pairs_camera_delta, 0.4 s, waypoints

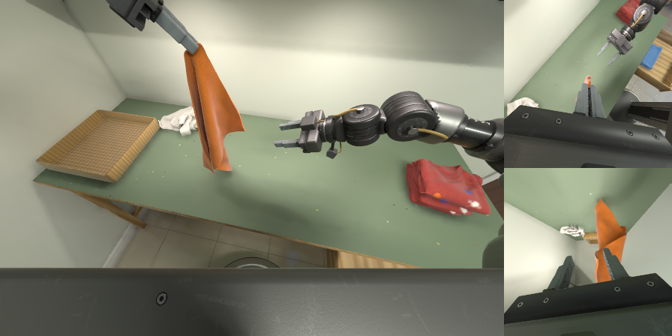R 91 -101 520, -79 -1 61, -30 87 -38, 55. L -121 -244 329, 57 28 77, 22 85 -48, 3. Base. Head 0 54. Camera 1382, 0 -58 -81

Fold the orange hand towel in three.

R: position x=-54 y=-6 z=-14 rotation rx=-5.1 ry=-0.3 rz=+15.8 | L: position x=+0 y=+0 z=+0 rotation rx=+0.1 ry=+0.1 rz=+0.1 grip=-3 | base forward=+0 left=+0 turn_left=+0.0 | head pan=+0.1 tilt=-0.1
